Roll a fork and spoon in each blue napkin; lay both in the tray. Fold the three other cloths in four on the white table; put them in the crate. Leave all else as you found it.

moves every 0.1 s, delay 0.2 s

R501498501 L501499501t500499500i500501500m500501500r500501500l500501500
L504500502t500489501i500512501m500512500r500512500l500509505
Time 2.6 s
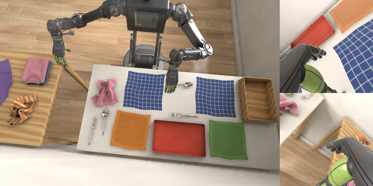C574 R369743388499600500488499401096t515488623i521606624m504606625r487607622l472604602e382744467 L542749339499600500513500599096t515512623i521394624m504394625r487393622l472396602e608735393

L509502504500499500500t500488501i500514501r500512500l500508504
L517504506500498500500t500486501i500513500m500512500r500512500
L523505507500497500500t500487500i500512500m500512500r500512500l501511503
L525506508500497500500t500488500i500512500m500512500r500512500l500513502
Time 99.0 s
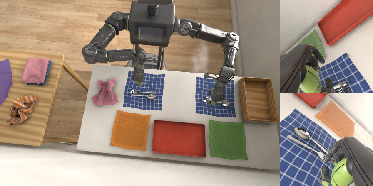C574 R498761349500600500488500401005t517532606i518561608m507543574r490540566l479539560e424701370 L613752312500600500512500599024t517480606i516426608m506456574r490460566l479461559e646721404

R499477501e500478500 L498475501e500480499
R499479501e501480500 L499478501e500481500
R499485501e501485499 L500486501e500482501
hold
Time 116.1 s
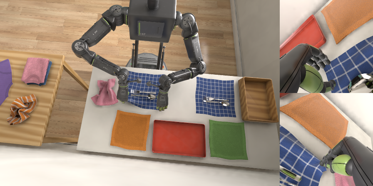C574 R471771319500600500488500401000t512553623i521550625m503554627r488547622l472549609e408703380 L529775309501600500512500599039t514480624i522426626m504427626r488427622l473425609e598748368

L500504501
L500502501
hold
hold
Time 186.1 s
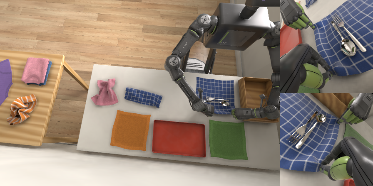C574 R609772296500600500599500489000t515539625i517552626m506545563r490542556l478541551e546714359 L661772290500600501599500488000t516458622i517444625m507455563r490457556l478458551e730738342

R500492507 L501493507
R500495505 L501495505
hold
hold
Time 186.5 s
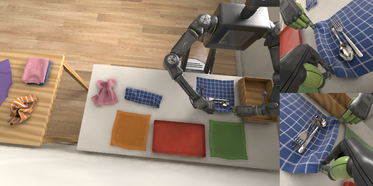C574 R609768300500600501599500489000t515539625i517552626m506545562r490543556l478542551e543712360 L662769294500600501599500488000t516458623i517444625m507455563r490457556l478458551e732738343

hold
R500497503498500501500 L500497503498500500500
R500496506495500501500 L501494506495500500500
R499493510492500500500e488492509 L501492510492500500500
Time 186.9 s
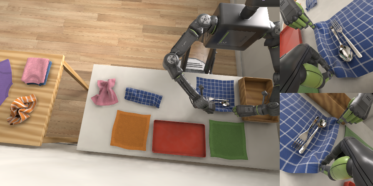C574 R609768300500600501599501489000t515539625i517552626m506545562r490543556l478542551e543712361 L662768294500600501599500488000t516458623i517444625m507455563r490457556l478458551e733738343

R499492513491501500500e484492514 L501491512491500501500
R499492514490501501500 L501491512490500501500
R499493514490500501500 L501492513490500501500
R499495514490500501500 L501494513490501501500
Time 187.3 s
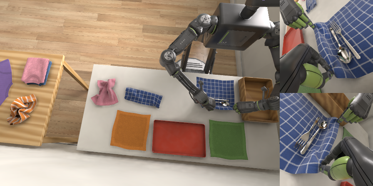C574 R608765304498599489599500488000t515539625i517552626m506545562r490543556l478542551e538709365 L662765297499599489599500488000t516458623i517444625m507455563r490457556l478458551e737738346

R500496514490500501500 L502495514490501501500
R500497515490500501500 L502496515490500501500
R501498515491500501500 L502498515491500501500
R501500515491500501500 L502500515491500501500
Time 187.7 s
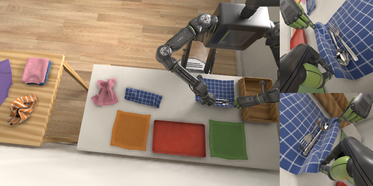C574 R608763309496597474599500488000t515539625i517552626m506545562r490543556l478542551e532707371 L663763302497596474599500488000t516458623i517444625m507455563r490457556l478458551e744739351

R501501515491500501500 L502502514491500500500
R501503515492500501500 L502503514492500500500
R501504514492500501500 L502503514493500501500
R501505513493500500500 L502504514493500501500
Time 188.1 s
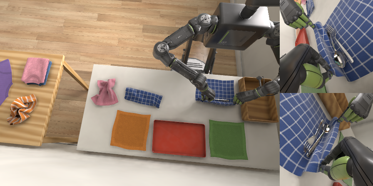C574 R609763314495592461599500488000t515539625i517552626m506545562r490543556l478542551e528707377 L664763308496592461599499488000t516458623i517444625m507455563r490457556l478458551e750741357

R501506513494500500500 L501506513494500501500
R501507513494500501500e497505507 L501507512494500500500
R501507512494500501500e496503507 L501508512494500500500
R501508511495500501500e496506507 L501508511495500501500
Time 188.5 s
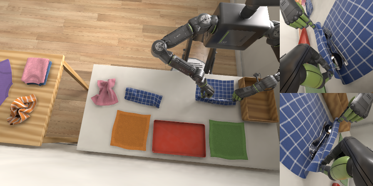C574 R609766319494588452599500488000t515539625i517552626m506545562r490543556l478542551e526710382 L664766313494588453599500488000t516458623i517444625m507455563r490457556l478458551e754743362

R501509510496500500500 L502509510496500501500
R501510509497500500500 L501510509497501500500
R501510508 L501510508497501500500
R500508505498500501500 L501508506498500500500
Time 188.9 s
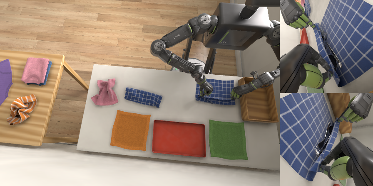C574 R610770324493584446599500488000t515539625i517552626m506545562r490543556l478542551e524713385 L665770317494584446599500488000t516458623i517444625m507455563r490457556l478458551e758745369

R500505504 L501505504
R500502503 L500502502
hold
hold
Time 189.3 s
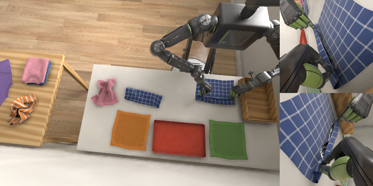C574 R610773325493583444599500488000t515539625i517552626m506545562r490543556l478542551e524715386 L665773319494583444599500488000t516458623i517444625m507455563r490457556l478458551e758746371

hold
R500500501 L501500502499500500500
R501502502499500500500 L500502503
R501503503498499500500 L500503504498500500500
R501503504498499500500 L500503504497500501500
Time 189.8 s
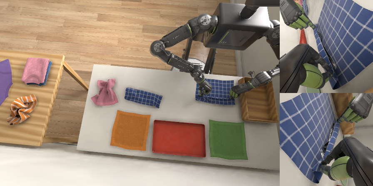C574 R610774326493583444599500488000t515539625i517552626m506545562r490543556l478542551e524716386 L665774319494583444599500488000t516458623i517444625m507455563r490457556l478458551e759746372

R501503504498500500500 L500503504
L500502503
R500500501499500500500 L500500502499500500500
hold
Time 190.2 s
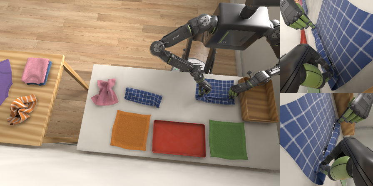C574 R611775326493581442599500488000t515539625i517552626m506545562r490543556l478542551e524718387 L665775320493581442599500488000t516458623i517444625m507455563r490457556l478458551e759747374

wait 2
Rt504529486i506470484m500500501r500500501 Lt502477489i504526487m500500501r500501500l501500501
Rt502513494i502488494m500499505r500498503l500499501 Lt500492496i501512495m500501505r500501502l501502503
Rt500494499i499508500m500498508r500498506l500499504 Lt499509501i499495500m500501509r500501505l501502506
Rt500487500i499515500m500500506l501498505 Lt498515502i498489501m500501506r500502506l501502507
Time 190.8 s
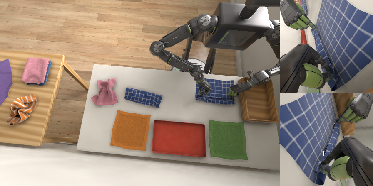C574 R611775326493581442599500488000t515539625i517552626m506545563r490543557l478542551e524718388 L665775320493581441599500488000t517458623i517444625m507455564r490457556l478458551e759747374

Rt500485501i498516500m500500503 Lt499517502i499487501r500501504
Rt500490501i499511500m500500502r500500502l500500502 Lt499510501i499492501m499500502l500501503
Rt500497500i499503500m500500502r500500502l500500502 Lt500503500r500500502l500500502
Ri500499500m500500502r500500502 Lm500500502
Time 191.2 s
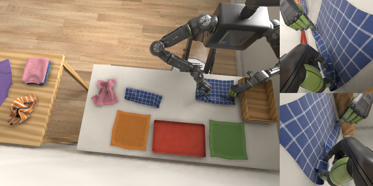C574 R611775326493581442599500488013t515527624i515567626m506544570r490541562l479540556e524718388 L665775320493581441599500488013t515473624i515433625m507456571r490459563l479461558e759747374

Rm500500502r500500502l500500502 Lm500500502r500500502
Rm500500502r500500502
Rl501500501 Lr500501501
Lr500501501
R500498503501500500500 L500498502501500500500
R500495506502500500500l500499501 L501495505503500500500
R500491510504500500500 L502491510504500500500
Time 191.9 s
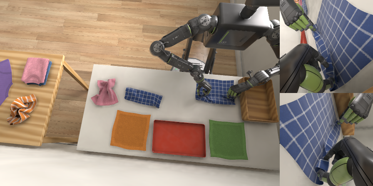C574 R611775326493581442599500488015t515526624i515567626m507544574r490541566l479540559e524718388 L665775320493581441599500488015t515474624i515432626m506457574r490460566l479461560e759747374

R500488515505500499500 L503488515505500499500
R501487517508501499500 L503487517508500499500
R501488517512501499500 L503488516513500499500
R500489516515500499500 L503490515516500498500
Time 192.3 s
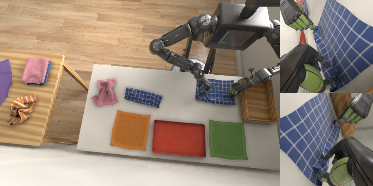C574 R611772332494585447599500488015t515526624i515567626m507544574r490541566l478539560e523715389 L666772325494585447599500488015t515474624i515432626m506457574r490460566l479461560e760745373

R500489517516500498500 L503490516516500498500
R500490519516500498500 L503490518516499499500
R501490519516500499500 L503490519516499499500
R501491517514500499500 L503491517514500498500
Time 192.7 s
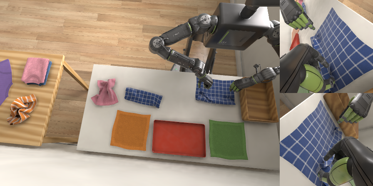C574 R611768339496594467599500487015t515526624i515567626m507544574r490541566l478539560e522710389 L667768333496594467599500488015t515474624i515432626m506457574r490460566l479461560e760742369

R501493513511500499500 L502493513511500499500
R500495509507500499500 L501496508507500500500
L501497504
hold
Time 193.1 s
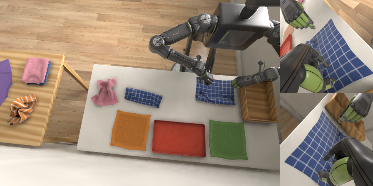C574 R612765346498599484599500487015t515526624i515567626m507544574r490541566l478539560e522707388 L669765340498599485599500488015t515474624i515432626m506457574r490460566l479461560e760740366

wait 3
L500500501
L500501501
hold
hold
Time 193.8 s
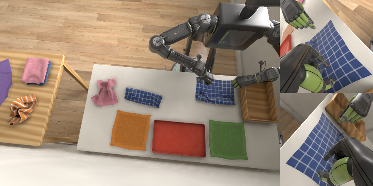C574 R612765347498599486599500487015t515526624i515567626m507544574r490541566l478539560e522707388 L669765340498599486599500488015t515474624i515432626m506457574r490460566l479461560e760740366

hold
R501502507502500500500 L502501507502499500500
R503505514504500500500 L504504514504497500500
R504508521506501500500e499501501 L506508521505496500500
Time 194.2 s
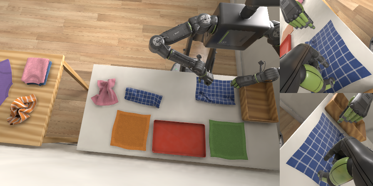C574 R612765347499599486599500487015t515526624i515567626m507544574r490541566l478539560e522707388 L669765340498599487599500488015t515474624i515432626m506457574r490460566l479461560e760740366

R504511526507501500500e499502502 L507512526507495500500
R504516527507501499500e499507504 L507515527507495500500
R504519523506501499500e500508502 L507518523506496500500
R502519514504501500500e501509500 L504519514
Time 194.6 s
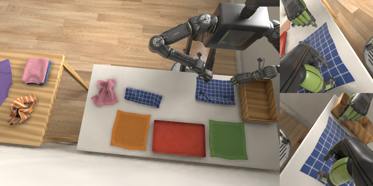C574 R613769357499600495599501486015t515526624i515567626m507544574r490541566l478539560e522708389 L672770350499600496600501495015t515474624i515432626m506457574r490460566l479461560e764739372

R501516505 L501516505501499500500
R500509500 L500509500
hold
hold
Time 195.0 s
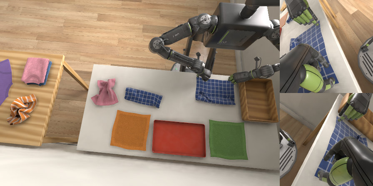C574 R614777362499600500599501485015t515526624i515567626m507544574r490541566l478539560e522712389 L673777355499600500600501498015t515474624i515432626m506457574r490460566l479461560e767739378

L500499501
R500500501
R500501501 L500501501
R500502501 L500503501
R500502501 L500503501
R500502501 L500503500
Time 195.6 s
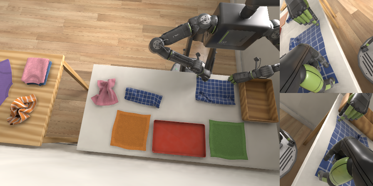C574 R614778362499600500599501485015t515526624i515567626m507544574r490541566l478539560e522712389 L673778355499600500600501498015t515474624i515432626m506457574r490460566l479461560e767740378

R500503500 L500503500
R500503500 L500503500
R500502500 L500503501
R499503500
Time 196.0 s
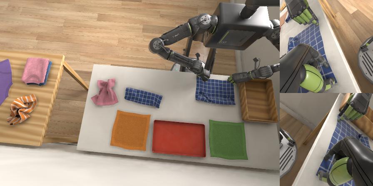C574 R614779362499600500599501485015t515526624i515567626m507544574r490541566l478539560e523713389 L673779355499600500600501498015t515474624i515432626m506457574r490460566l479461560e767740379

R499503500500500500500i500501500 L501503500
Rt500501500
Lt501499500
hold
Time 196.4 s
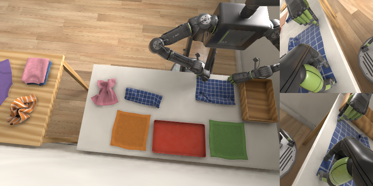C574 R614779362500600500599500485014t515526624i515567625m507544574r490541566l478539560e523713389 L673779355498600500600502498014t515474624i515433625m506457574r490460566l479461560e767740379

hold
R500502500t500504500i500496500 L500503500t500495500i500505500
R501502500 L499503500501501499500
R502502500500501499500t500504500i500496500 L498503500i500506500
R502503500t500504500i500495500 L498503500t500496500i501506500
R502502500t500504500i500496500 L499503501t500496500i501506500
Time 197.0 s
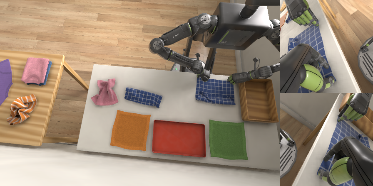C574 R615779362500600500599500485011t515529624i515565625m507544574r490541566l478539560e523713389 L672779355499600500600501497009t515470624i515436626m506457574r490460566l479461560e766741379

R503502500t500505500i500495500 L499503501t500496500i501506500
R504503500t501505500i501495500 L499503501t500496500i501506500
R503502500t500505500i500495500 L499503500t500496500i501507500
R503502500t500505500i501495500 L499503501t500496500i501507499
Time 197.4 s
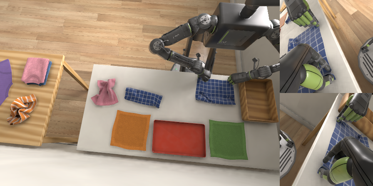C574 R616779361501600500599499484005t515532624i516560626m507544574r490541566l478539560e523714388 L671779355498600500600502497002t515466624i516442626m506456574r490460566l479461560e765742378

R503502500t500506500i501494500 L499503501t500496500i501507498
R502502500t500505500i501494500 Lt500496500i501507498
Rt500506500i501494499 Lt500495500
Rt501506500i501494498 L500503500t500494500i500501500
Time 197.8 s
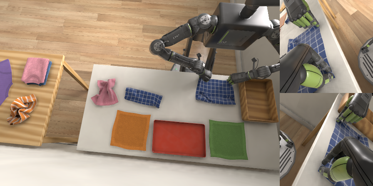C574 R617779361501600500599499484000t515537625i516554626m507544574r490541566l478539560e524714387 L670779355499600500600501497000t515462625i516447626m506456574r490460566l479461560e764743377

Rt500504499i500497499 Lt501492497i502509497l500500499
R500503500t502516494i502485494m500500499r500500499l500501499 L500503500t502479492i504522491m500500497r500499498l500500497
Rt504527488i505474488m500500497r500500497l501500497 Lt504468484i507533483r500500497l501500497
Rt505535482i507467481l501501497 Lt505466483i507534481m500500497r500500497
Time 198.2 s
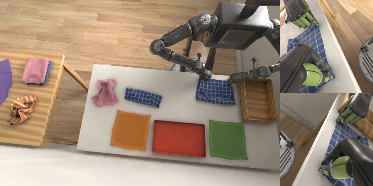C574 R617779361500600500599500485000t514538625i517552626m507544574r490541566l478539560e524714387 L670779355499600500600501497000t515461625i517447626m506456574r490460566l479461559e764743377

Rm500500497r500500497 Lm500500497r500500497l501499498
Rt505536482i507468481m500500497r500500497l501500498 Lt505466483m500500497r500500497l501500498
Rm500500497l500500498 Lm500500497r500500497l500500498
R500500500501499500500m500500497r500500497l500500498 L500500499m500500497r500500497l500500498
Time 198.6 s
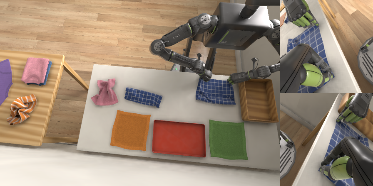C574 R617779361500600500599499484000t514538625i517550625m507544570r490541562l479540556e524714387 L670779355500600500600500497000t515461625i517448626m506456569r490460562l479460556e764743377

R500495499m500500497l500500498 L500495499500502500500m500500497l500500498
R500488497500498500500m500500497r500501497l500501498 L500488498500505500500m500500497r500499497l500499498
R499481496500498500500m500500497l500501498 L500481497500507500500m500500497l500499498
R499478496500498500500r500501498l500501498 L499478495500505500500m500499498
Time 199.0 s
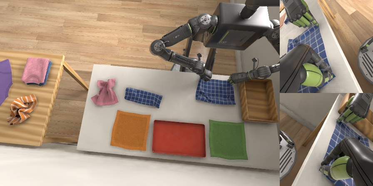C574 R617777361500600500599500486000t514539625i517550625m507544566r490541559l479540553e524713386 L670777354500600500600500494000t515461625i517448626m506456565r491460558l479460553e763742375

R498478494m500501498r500501498 L499478493500503500500r499499499l500499499
R497479492l500501499 L499479492m500499499
R497480491r499501499 L499480492r499499499
R498483492r499501499 L499483492r500499499
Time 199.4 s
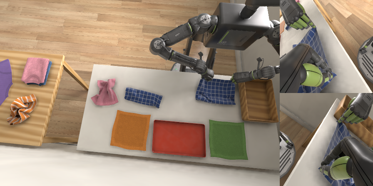C574 R616769358500600500599500488000t514539625i517550625m507544563r490542557l478541552e523710386 L670769352500600500599500488000t515461625i517448626m506455563r490458557l478459551e762741371

R498487494 L500487494
R499492497 L500492497
R500496500 L500496499r500499500
hold
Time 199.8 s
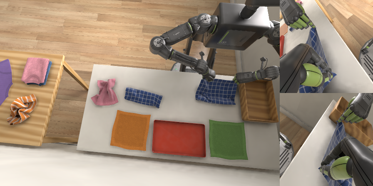C574 R615762355500600501599500488000t514539625i517550625m507545563r490543556l478542551e523707386 L669762349500600500599500488000t515461625i517448626m506455563r490458556l478459551e760739366

R500499501
hold
R499496499 L500496499
R499491496 L499491497
R498485492 L498485493
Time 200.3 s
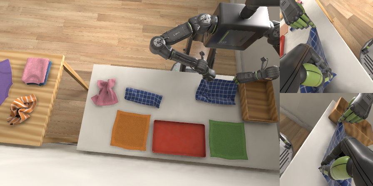C574 R615762355500600501599500488000t514539625i517550625m507545563r490543556l478542551e523706386 L669762348500600501599500488000t515461625i517448626m506455563r490457556l478459551e760739365

R497480488 L497480488
R497479484 L497478484
R497480481501500501500e504490491 L497479481
R497482480e505490489 L497482480501500499500
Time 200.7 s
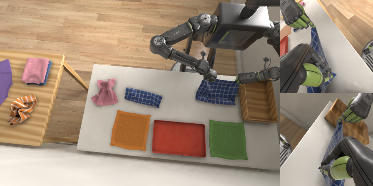C574 R614755351500600500599500488000t514539625i517550625m507545563r490543556l478542551e523704385 L668755344500600500599500488000t515461625i517448626m506455563r490457556l478459551e758737362

R497483479502500500500e505493489 L497483479502500499500
R497484477 L497485477502500500500
R497487476502500500500 L497487476502500500500
R497489475 L497489475
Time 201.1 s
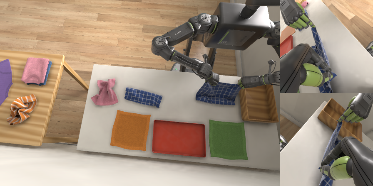C574 R612747340500600503599500488000t514539625i517549625m507545563r490543556l478542551e526700380 L666747334500600503599500488000t515460625i517448626m506455563r490457556l478459551e751734353

R497491475501500500500 L497490475501500500500
R497493474501500500500 L497493475501500500500
R497495474502500500500e511498486 L497495474502500500500e492498492
R497498474e511498486 L496498473e484497487
